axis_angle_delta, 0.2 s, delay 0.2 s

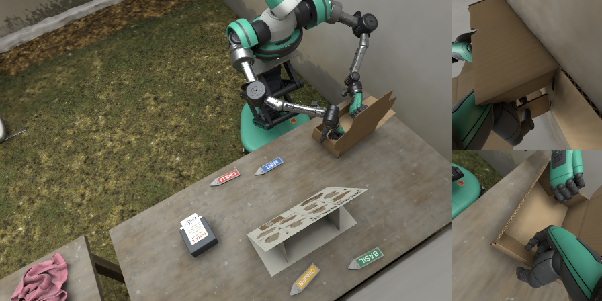R 594 -79 837, 3 -36 -93, -9 93 -36, 20, tips 15 26 124, 15 79 126, 6 44 74, -10 40 66, -22 39 60. L 612 158 828, 89 28 -37, -29 96 5, 0, tips 17 -37 106, 19 -51 108, 6 -45 63, -10 -43 56, -22 -42 51. Base. Camera 1143 -727 2049, -52 15 -84, 46 88 -13

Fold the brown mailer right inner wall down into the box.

right position: 0.2 -0.5 -0.3; rotation: -0.99 -0.11 0.00 14.8; gripper: 1.6; thumb: 0.0 0.4 0.0; index: 0.0 -0.1 0.0; middle: 0.0 0.1 0.0; ring: 0.0 0.0 0.0; little: 0.0 0.0 0.0
left position: 0.0 0.1 -0.9; rotation: 0.22 -0.97 -0.02 2.6; thumb: 0.3 -1.9 -1.3; index: 0.4 1.8 -1.5; middle: 0.0 0.0 0.0; ring: 0.0 0.1 0.0; little: 0.0 0.0 0.0
base: 0.0 0.0 0.0
